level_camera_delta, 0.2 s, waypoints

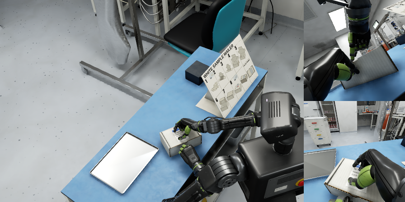R -24 1494 1138, -65 75 -15, -41 -17 90, 20, tips 12 21 125, 15 69 125, 7 43 75, -10 41 66, -21 39 59. L 10 1541 1082, -36 54 76, 33 84 -43, 0, tips 9 -51 120, 19 -39 121, 7 -45 64, -10 -42 58, -22 -41 53. Base. Camera 1593, -8 73 68, 99 11 0

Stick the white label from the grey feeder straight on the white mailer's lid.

R507494503500500499517t488483499i500500500m500500500r500500500l500500500 L499501502t507502503i499495502m500501505r500501503l501501502 B500500500
